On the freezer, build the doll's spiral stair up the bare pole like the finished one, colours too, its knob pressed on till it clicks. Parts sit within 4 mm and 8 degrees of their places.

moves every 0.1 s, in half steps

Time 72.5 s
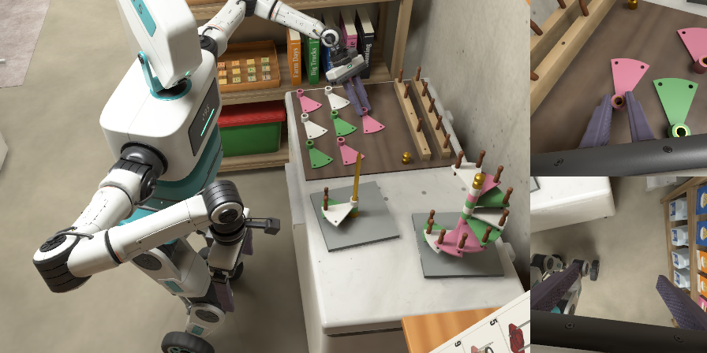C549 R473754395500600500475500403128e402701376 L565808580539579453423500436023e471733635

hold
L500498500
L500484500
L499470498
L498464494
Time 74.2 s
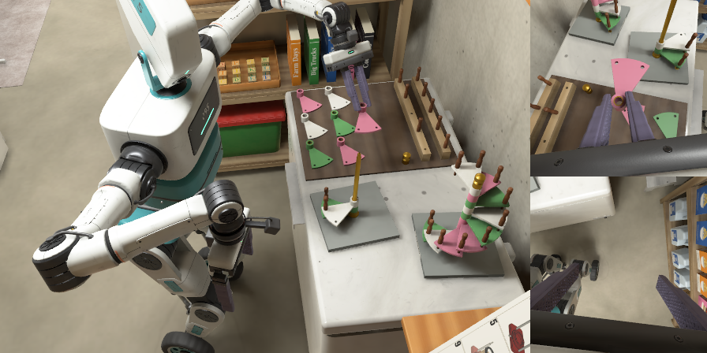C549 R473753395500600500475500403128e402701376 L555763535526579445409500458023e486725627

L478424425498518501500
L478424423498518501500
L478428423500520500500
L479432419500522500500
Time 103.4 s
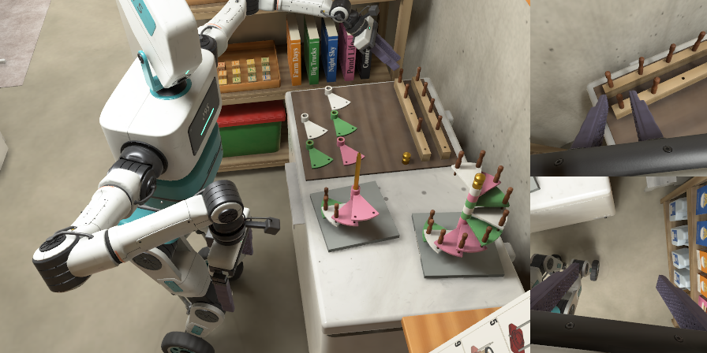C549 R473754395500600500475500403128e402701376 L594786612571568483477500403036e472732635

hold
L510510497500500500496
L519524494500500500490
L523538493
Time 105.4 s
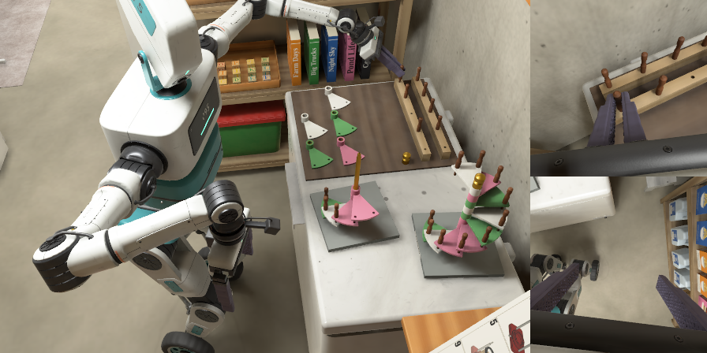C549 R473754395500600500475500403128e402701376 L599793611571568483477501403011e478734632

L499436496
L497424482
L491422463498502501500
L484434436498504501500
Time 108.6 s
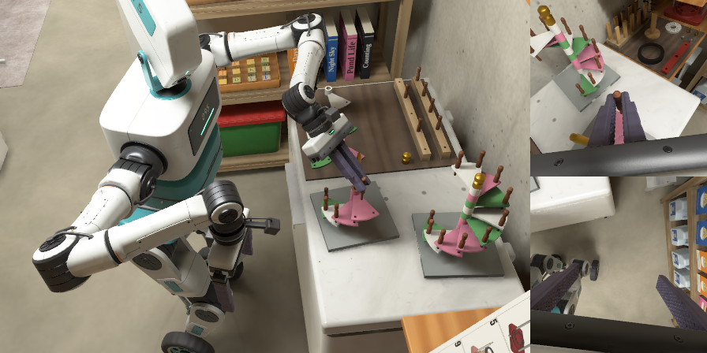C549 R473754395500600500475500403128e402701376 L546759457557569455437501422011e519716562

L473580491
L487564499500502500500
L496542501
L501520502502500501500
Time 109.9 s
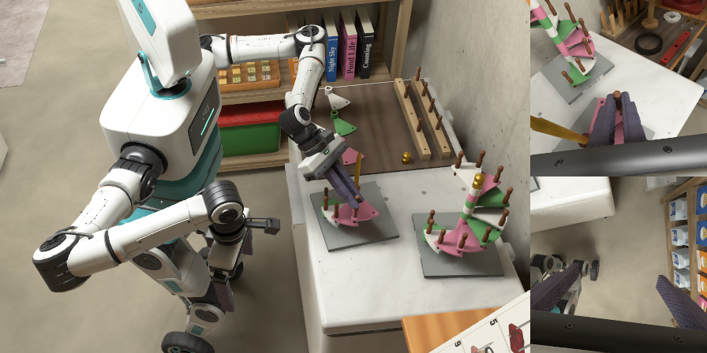C549 R473754395500600500475500403128e402701376 L544772457556569455436502423011e520725561

L500512500
L500512500
L498512501
L500510500
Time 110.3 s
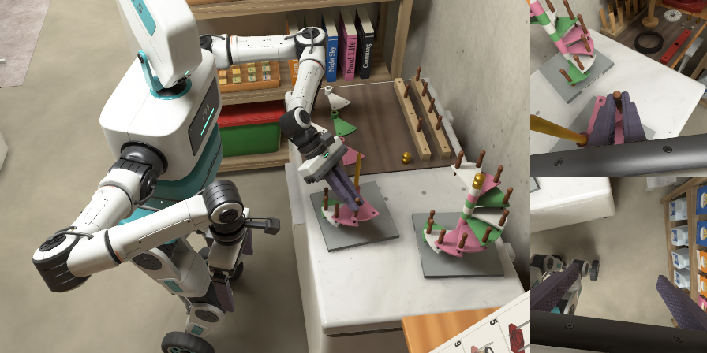C549 R473754395500600500475500403128e402701376 L544775457556570455436502423011e520726561

L500510500
L500512500
L498512501
L498512501
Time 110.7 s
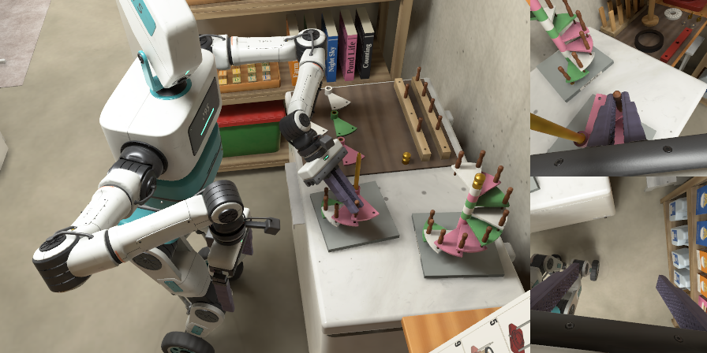C549 R473754395500600500475500403128e402701376 L544777457556570455437502423011e520728561

L500512500
L500512500e500498500
L500510500
L500510500
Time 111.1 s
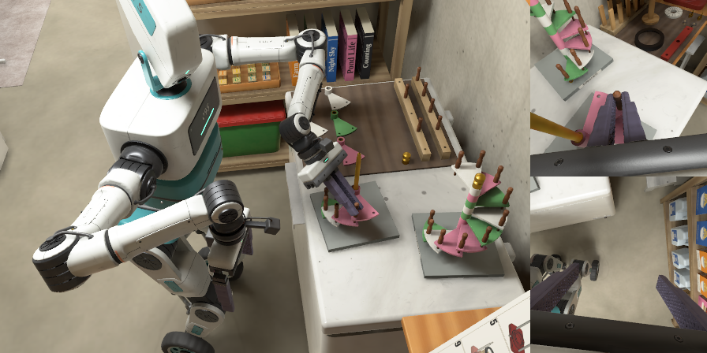C549 R473753395500600500475500403128e402701376 L544780457556569455437502423011e520728561

hold
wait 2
L500500500500500500513
hold
hold
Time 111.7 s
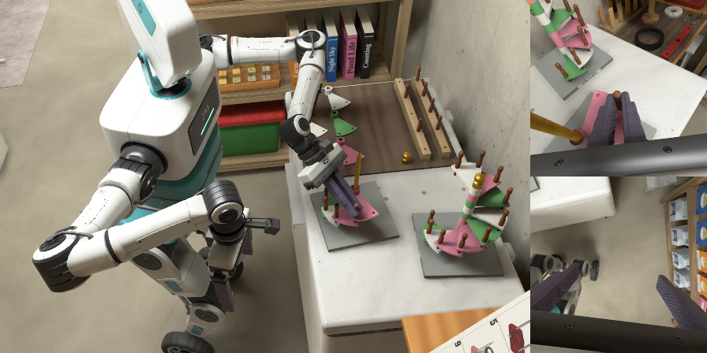C549 R473754395500600500475500403128e402701376 L544781457556569455436502423011e520729561

hold
hold
hold
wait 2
L497484503
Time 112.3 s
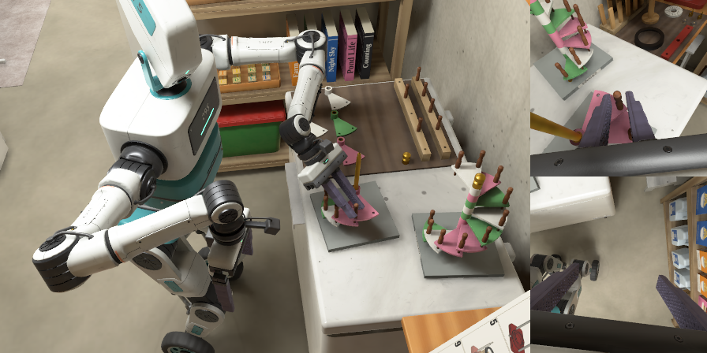C549 R473754395500600500475500403128e402701376 L544781457556570455436502423024e520729561

L491466507500500500504
L488450510
L485444513500500500505
L473460516501502502500
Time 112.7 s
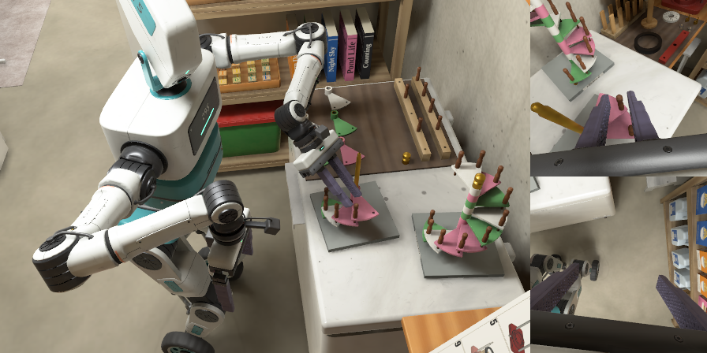C549 R473754395500600500475500403128e402701376 L541770459556569455436501423029e520724563

L460484522503504503500
L448506542504506505500
L440518567504508505505e496500557
L451526589506510507500e490500588
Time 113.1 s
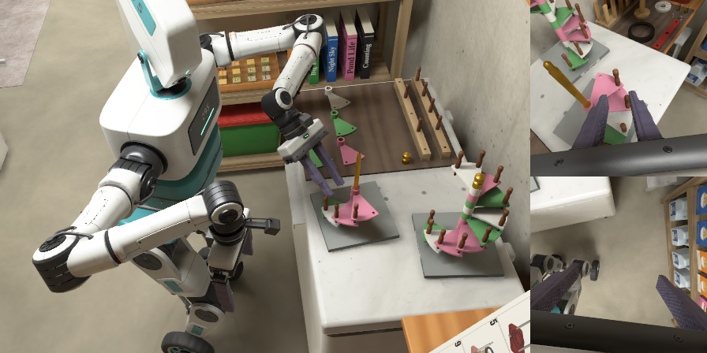C549 R473753395500600500475500403128e402701375 L529771471551572454432501427034e519723571

L471530602506512507500
L489530607506512507500
L500530608506510507505
L508528608508510506500e441510621
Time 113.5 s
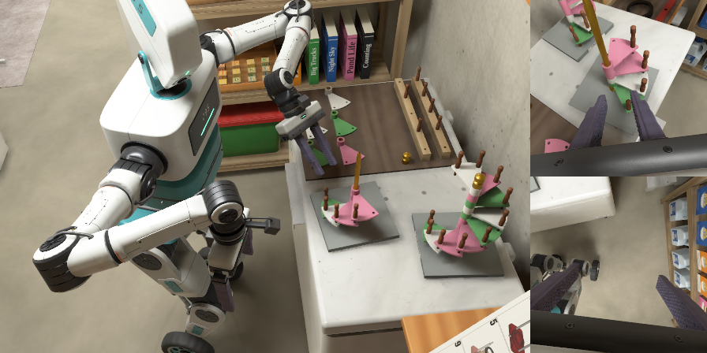C549 R473753395500600500475500403128e402701376 L528778494544576453426501433039e513726596

L514526606508510506500e429508616
L518524607506510507500e418512605
L520526607506510507503e411512596
L523524608508510506500
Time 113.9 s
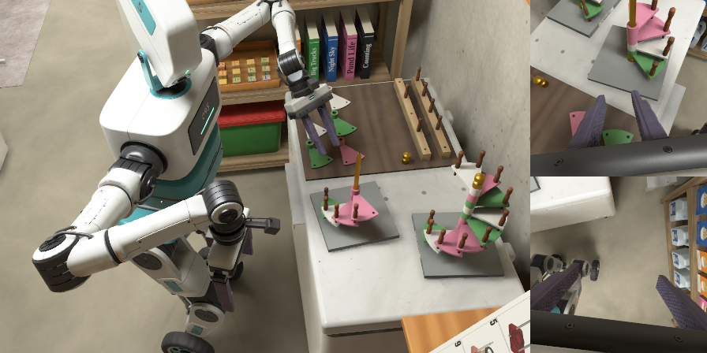C549 R473753395500600500475500403128e402701375 L532783517537580453421501439042e495728620

L525524607508510506500
L524524605507510504500
L522524606507512504504
L520524607508512506500
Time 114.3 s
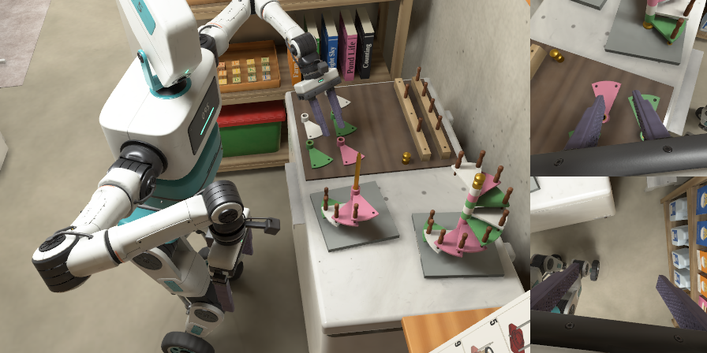C549 R473754395500600500475500403128e402701375 L537788541530584455416500445046e477730633

L520524607508512506500
L516526608509514504500
L513526609509516504503
L508526606510516505500
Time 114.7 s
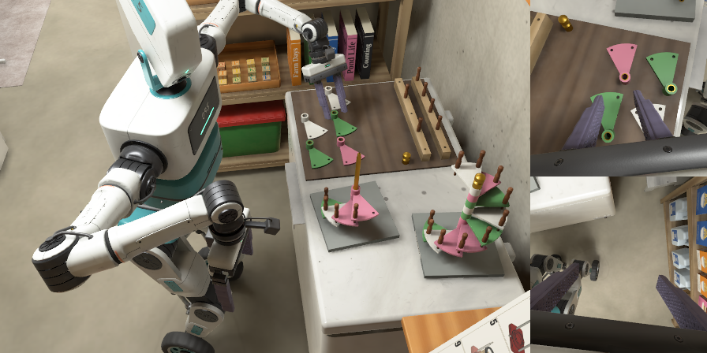C549 R473754395500600500475500403128e402701375 L540794564522587457411500454049e465730637

L503524599510514505500e475506507
L499520577509512502500e481506506
L496514551506508500500e487502504
L496506524502504501500e496500501
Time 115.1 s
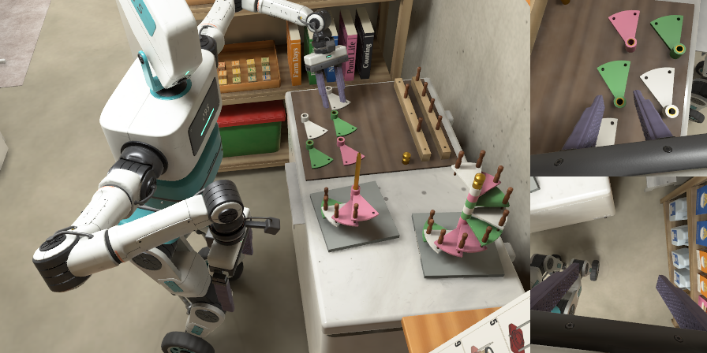C549 R473753395500600500475500403128e402701376 L540797579517590459408500461049e461731639

hold
hold
L499500498502500499500
L500500500
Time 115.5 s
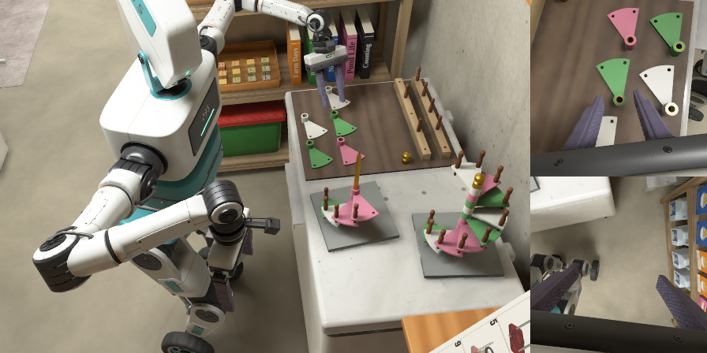C549 R473753395500600500475500403128e402701376 L540797579517590460408500462049e461731639

hold
hold
hold
L501512496500500500495
L502526493500500500488
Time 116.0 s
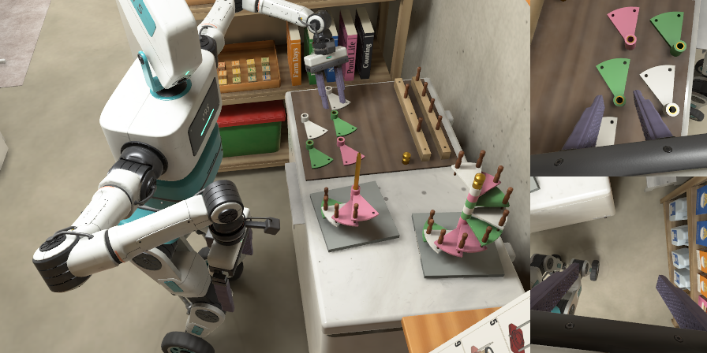C549 R473754395500600500475500403128e402701376 L540799579517590460408500462049e461731639

L504538493
L504544493500500500487
L501540496
L499530498
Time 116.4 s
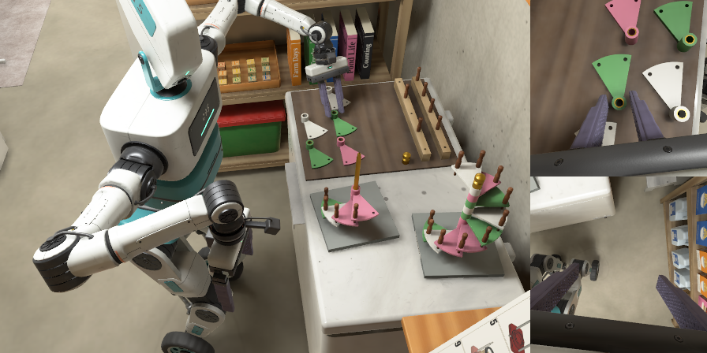C549 R473754395500600500475500403128e402701376 L541808578517590460408500462036e463732638

L500516500
L500504500
hold
L500500500500500500478
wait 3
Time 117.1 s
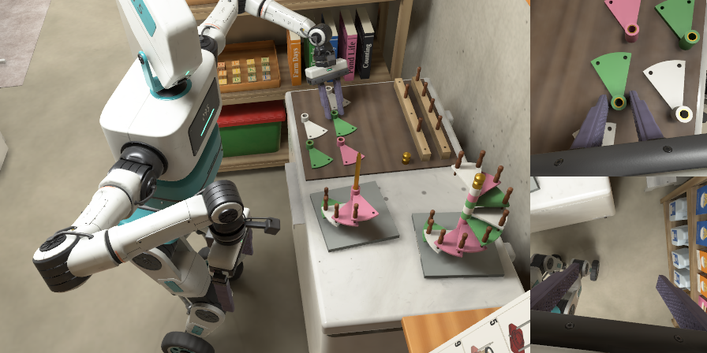C549 R473754395500600500475500403128e402701376 L541809577517590460408500462036e464732638

hold
hold
L500498500
L500484500
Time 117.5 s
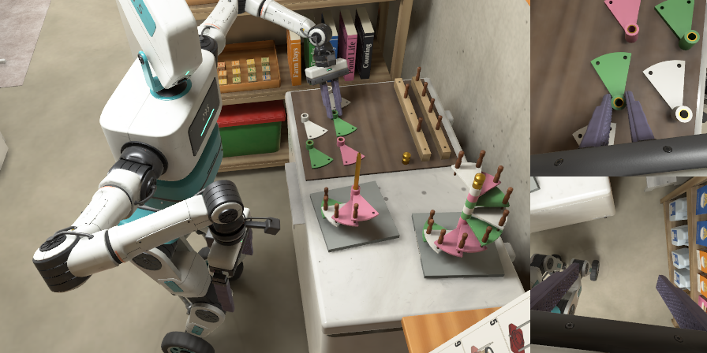C549 R473754395500600500475500403128e402701376 L541809577517590460408500462023e464732638

L499466498
L499442488500498500500
L500422473
L502422449500496500500
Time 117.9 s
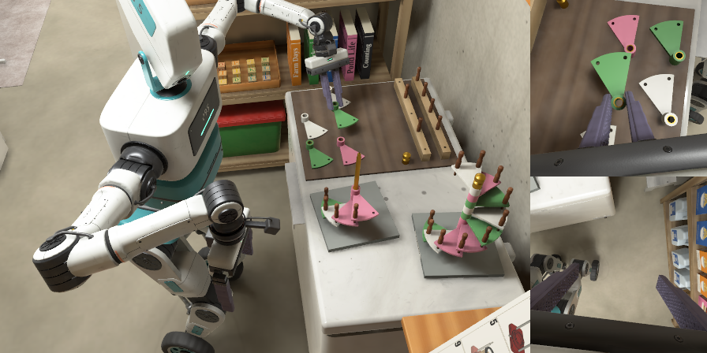C549 R473753395500600500475500403128e402701376 L541795573518590460408500460023e463731638

L506432426500494500500
L509440414500492500500e553492483
Re500496500 L509444410498490501500e562484476
L511446409498490501500
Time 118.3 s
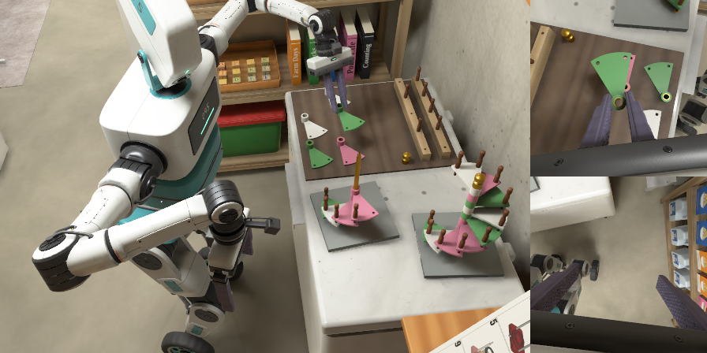C549 R473754395500600500475500403128e402700376 L542782555520590461411500454023e474729634

L514446411500490500500
L516446410500490500500
L518444412498490501500
L517442414498488501500
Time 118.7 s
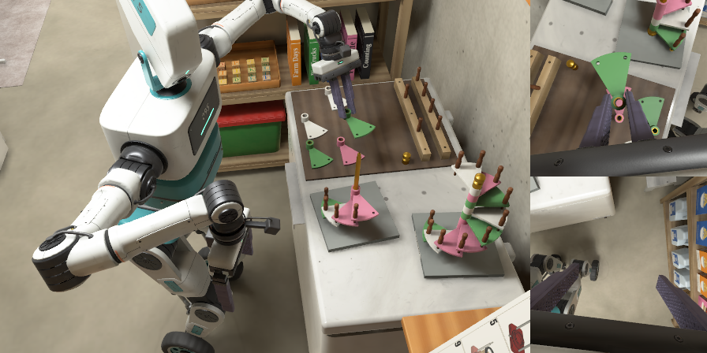C549 R473754395500600500475500403128e402701376 L546770535522590463415500447023e490725624

L517440414499488498500e561458439
L515438415499488498500e558458433
L513438415499490498500e552458429
L511440416498490501500e547458424
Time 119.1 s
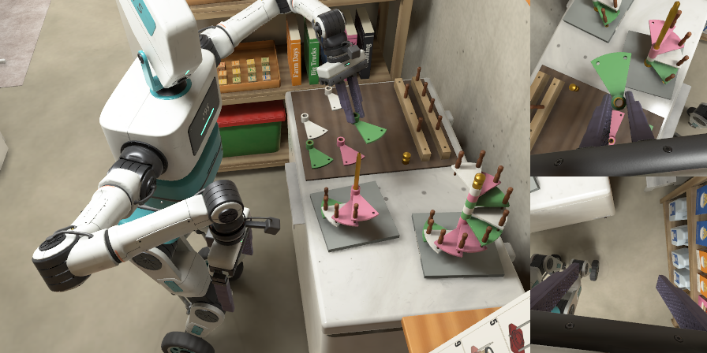C549 R473753395500600500475500403128e402701376 L549756516526590465420500440023e503716609

L509442414498490501500e540458422
L506444411499490498500e534458417
L501448408499490498500e527456413
L495456404499490498500e520458411
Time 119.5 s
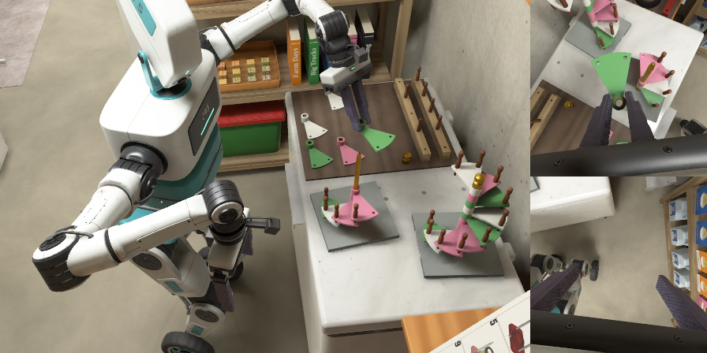C549 R473754395500600500475500403128e402701376 L549744497528590468425500434023e511706591

L489464405499490498500
L487476410499492498500
L486488423498494501500
L490502451
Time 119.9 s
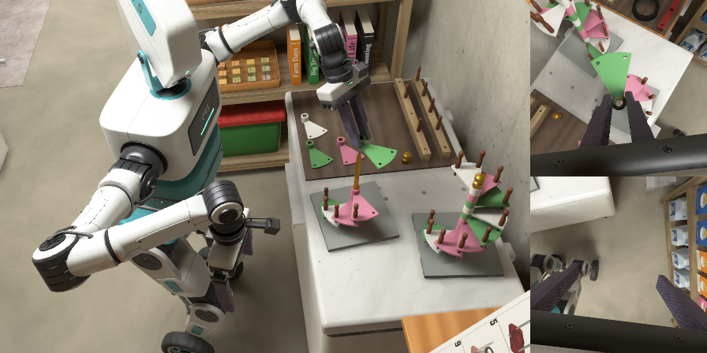C549 R473754395500600500475500403128e402701376 L546740478530590469429500430023e513700572

L496510478
L498508494
hold
hold
hold
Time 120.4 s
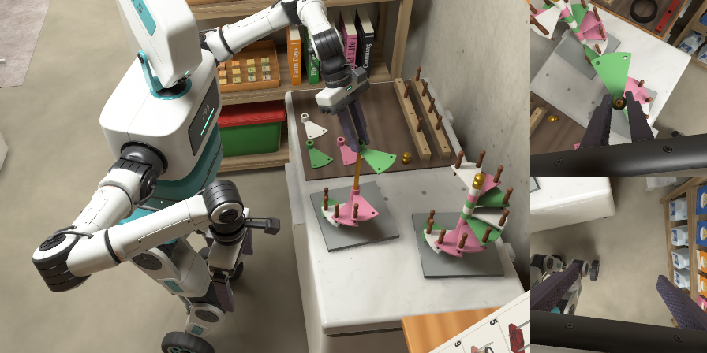C549 R473754395500600500475500403128e402701376 L546742477530590469429500430023e513700570

L502508501500498500500
L504516501
L502524501
L500530500
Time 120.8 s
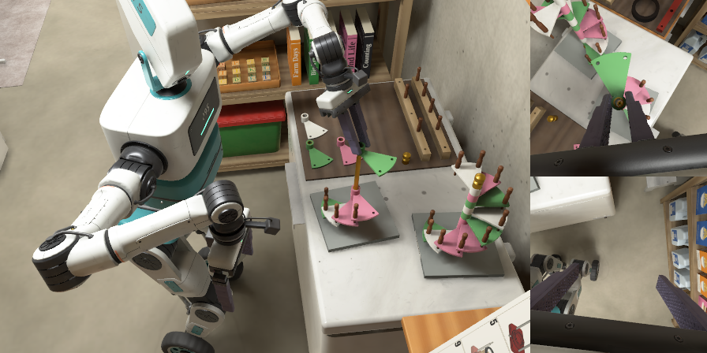C549 R473754395500600500475500403128e402701376 L546745477531590469429500429023e514701570

L500534500
L500538500
L500558500
L500578500
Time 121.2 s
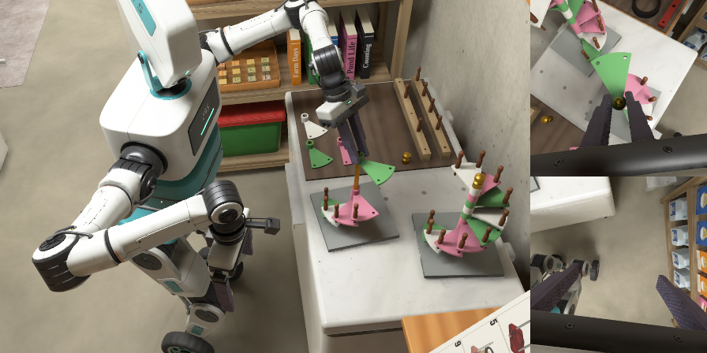C549 R473753395500600500475500403128e402701376 L546754477531590469429500429023e516706571

L500590500
L500590500e509534504
L500574500
L500552500
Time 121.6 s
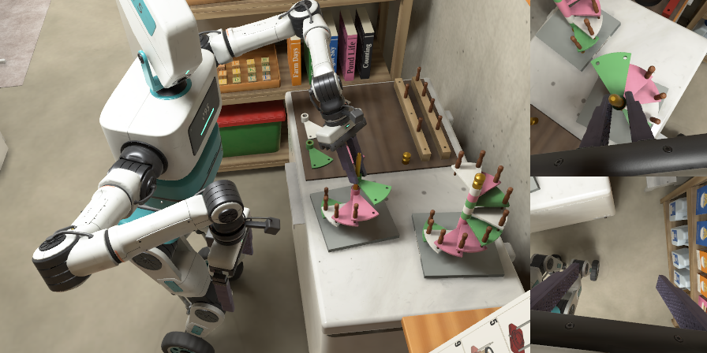C549 R473753395500600500475500403128e402701376 L546773477531590469429500429023e518713573

L500534500
L500520500
L500510500
hold
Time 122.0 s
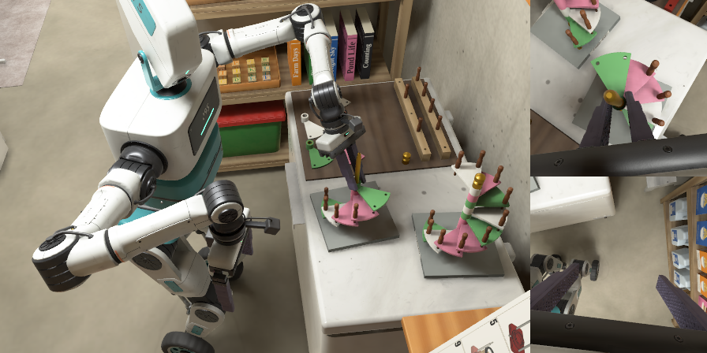C549 R473754395500600500475500403128e402701376 L546778477531590469429500429023e518716573

hold
hold
L500498500500500500513
hold
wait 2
